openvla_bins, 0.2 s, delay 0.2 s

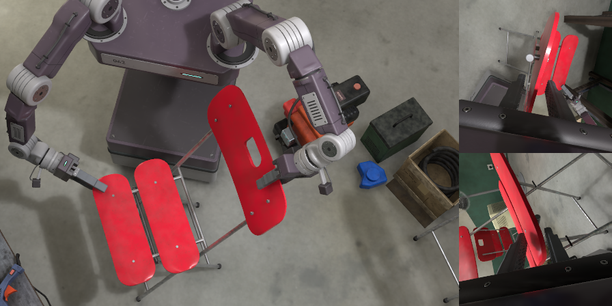R -386 107 1942, 83 51 22, -37 21 91, 33. L 99 77 1643, -54 38 75, -80 2 -59, 36. Camera 2289, 6 -38 -92

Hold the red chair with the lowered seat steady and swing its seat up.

128 128 128 128 128 128 76 128 128 128 128 129 127 1
